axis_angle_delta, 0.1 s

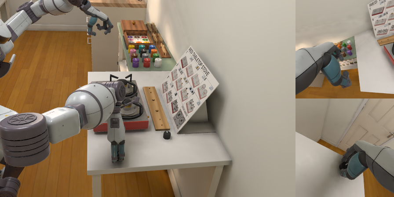R 675 -336 25, 1 0 -100, -9 -100 0, 30, tips 21 31 153, 34 81 154, 9 82 155. L 643 415 243, 1 0 -100, -94 -34 -1, 30, tips 24 -23 134, 24 -93 136, 9 -54 92. Base. Camera 576 -1195 843, 19 82 -53, 98 -18 8

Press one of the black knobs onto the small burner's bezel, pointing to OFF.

right position: 0.0 0.0 0.0; gripper: 1.7; thumb: 0.1 1.3 -0.3; index: -0.1 -0.3 -0.1; middle: 0.0 -0.7 -0.2
left position: 0.0 0.0 0.0; thumb: 0.0 0.0 0.1; index: 0.0 0.0 0.0; middle: 0.0 0.0 0.0
base: 0.0 0.0 0.0
